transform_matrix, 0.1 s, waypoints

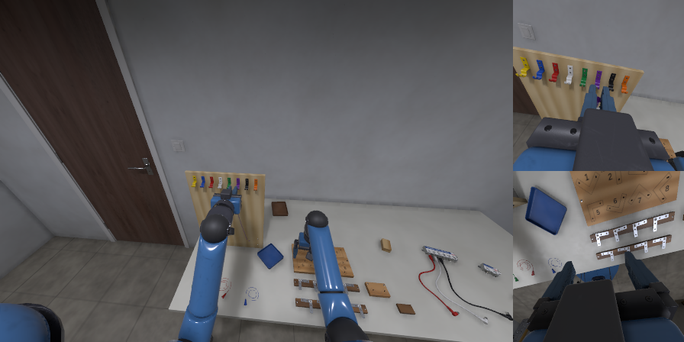R 589 -124 222, 0 0 -100, 0 -100 0, 94. L 622 199 514, 97 9 -21, 9 -100 -1, 11. Base. Camera 118 16 943, 83 15 -54, 18 -98 0
right matrix: 1.000 0.000 0.000 0.589 0.000 -1.000 0.000 -0.124 0.000 0.000 -1.000 0.222; gripper: 0.094
left matrix: 0.211 0.091 0.973 0.622 0.012 -0.996 0.091 0.199 0.977 -0.007 -0.211 0.514; gripper: 0.011
base: 0.000 0.000 0.000

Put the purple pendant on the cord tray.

right matrix: 1.000 0.000 0.000 0.590 0.000 -1.000 0.000 -0.123 0.000 0.000 -1.000 0.222
left matrix: 0.203 0.092 0.975 0.622 0.011 -0.996 0.091 0.199 0.979 -0.008 -0.203 0.514; gripper: 0.000
